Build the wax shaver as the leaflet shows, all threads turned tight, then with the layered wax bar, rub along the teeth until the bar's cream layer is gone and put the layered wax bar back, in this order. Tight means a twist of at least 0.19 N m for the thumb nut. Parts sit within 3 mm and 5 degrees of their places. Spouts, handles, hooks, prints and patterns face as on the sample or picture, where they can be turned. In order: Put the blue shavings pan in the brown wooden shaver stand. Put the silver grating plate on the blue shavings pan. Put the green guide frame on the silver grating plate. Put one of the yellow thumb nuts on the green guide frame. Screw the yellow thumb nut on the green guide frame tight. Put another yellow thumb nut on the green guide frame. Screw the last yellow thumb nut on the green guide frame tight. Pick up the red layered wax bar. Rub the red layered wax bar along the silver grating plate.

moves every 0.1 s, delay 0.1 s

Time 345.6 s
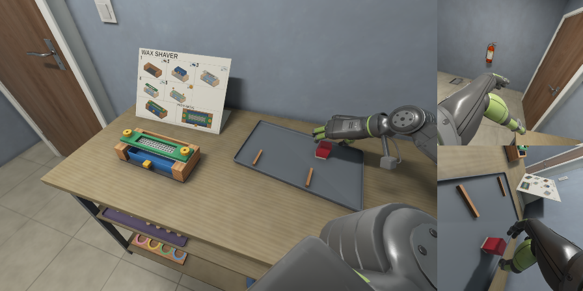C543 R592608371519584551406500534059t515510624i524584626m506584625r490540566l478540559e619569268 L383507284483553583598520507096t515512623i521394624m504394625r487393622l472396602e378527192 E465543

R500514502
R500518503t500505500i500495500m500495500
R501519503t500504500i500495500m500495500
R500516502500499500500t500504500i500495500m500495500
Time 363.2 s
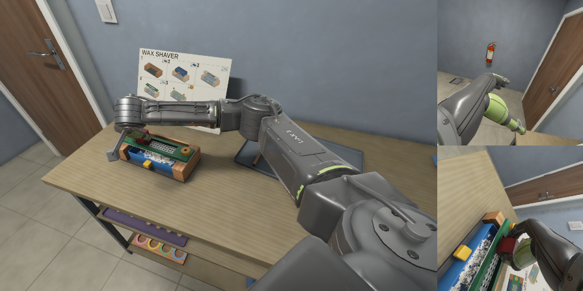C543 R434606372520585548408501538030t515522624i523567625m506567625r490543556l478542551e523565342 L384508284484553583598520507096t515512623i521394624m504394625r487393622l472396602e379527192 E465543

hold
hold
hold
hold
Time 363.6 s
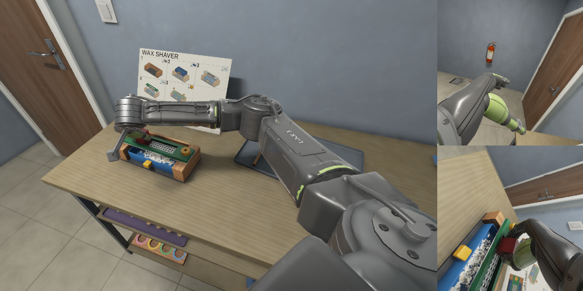C543 R434606372520585548408500538030t515522624i523567625m506567625r490543556l478542551e523565342 L384508284484553583598520507096t515512623i521394624m504394625r487393622l472396602e379527192 E465543

R502495500
R504489500
R514478501
R527471499t502535487m500485494
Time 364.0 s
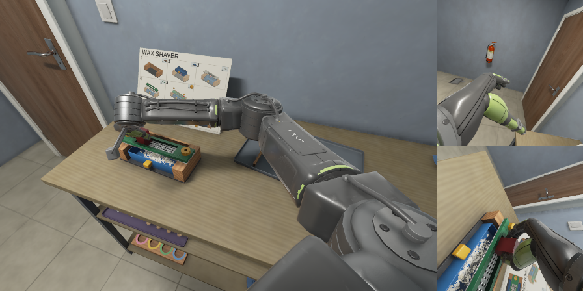C543 R435603371521585548408501538030t516522624i523567625m506567625r490543556l478542551e526563343 L384508284484553583598520507096t515512623i521394624m504394625r487393622l472396602e379527192 E465543

R541477499
R550490499
R554497500500499500500
R555500500e554498497
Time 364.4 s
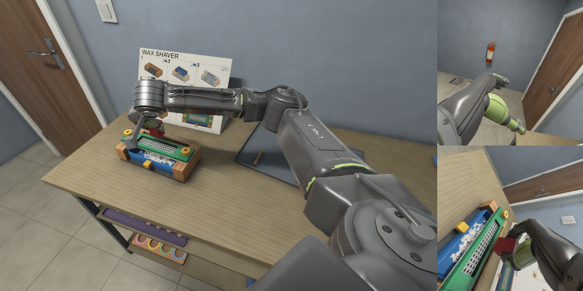C543 R450596372520585548407501538030t516523624i523567625m507567625r490543556l478542551e539561345 L384507283484553583598520506096t515512623i521394624m504394625r487393622l472396602e379527192 E465543

R555500499e555497493
R554499499500500500500e555497489
R554500499e554498485
R554499499500500500500e552495481
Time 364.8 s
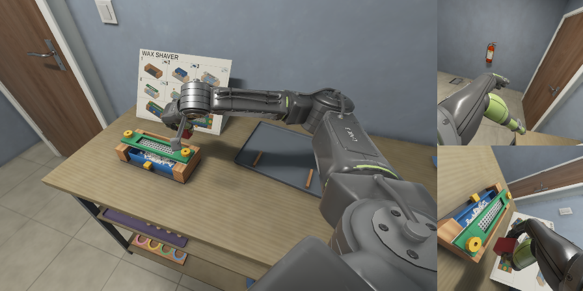C543 R477597372519585548407500537030t515523624i523567625m507567625r490543556l478542551e569561340 L384509283484553583598520506096t515512623i521394624m504394625r487393622l472396602e379527191 E465543

R554499499501499500500
R555499499
R555499499
R554499499
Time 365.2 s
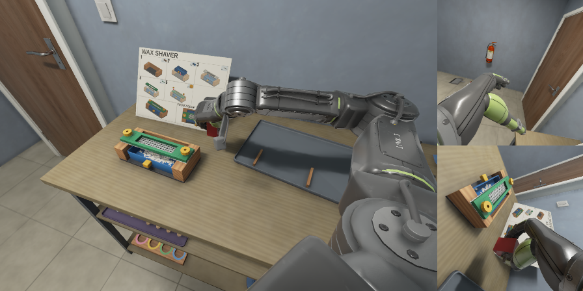C543 R497595372518585549407499536030t515523624i523567625m507567625r490543556l478542551e586557331 L384507284484553583598520506096t515512623i521394624m504394625r487393622l472396602e378526192 E465543

R553499499500499499500
R554499499
R554499499
R554499499500500500500
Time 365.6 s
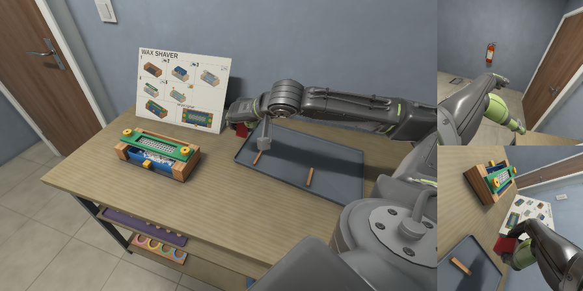C543 R520595372518585550406500535030t515523624i523567625m507567625r490543556l478542551e605553314 L383507284484553583598520506096t515512623i521394624m504394625r487393622l472396602e378526192 E465543

R554500499
R554499499500499500500
R553499499e515493457
R554499499
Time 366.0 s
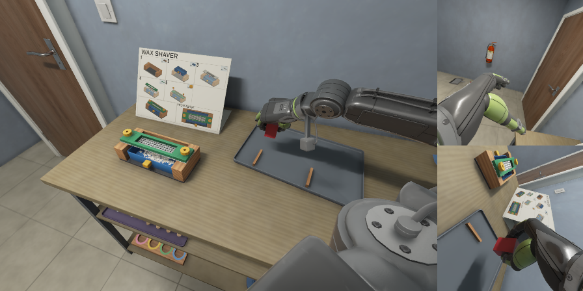C543 R544595372517585550406499534030t515523624i523567625m507567625r490543556l478542551e616547293 L383507284484553583598520506096t515512623i521394624m504394625r487393622l472396602e378526192 E465543

R554499499t502535488i499482495
R554500499
R553500499501499500500
R551501499
